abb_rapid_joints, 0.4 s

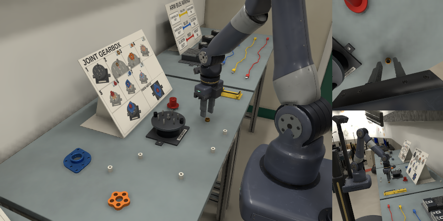R joints 31 29 108 0 43 -9, 367 -188 39, 0 -1 -100, -37 -93 1, 33. Torso joints 489. Base. Camera 129 710 584, 36 -78 -51, -91 -41 0
MoveAbsJ [31.3,28.9,107.7,-0.4,43.1,-9.0], vmax, fine, tool0;
g_MoveTo 32.7;
Set_torso [489.1];
Set_base [0.0,0.0,0.0];

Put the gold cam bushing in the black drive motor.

MoveAbsJ [31.8,30.8,109.3,0.2,39.3,-10.5], vmax, fine, tool0;
Set_base [0.1,0.2,0.0];
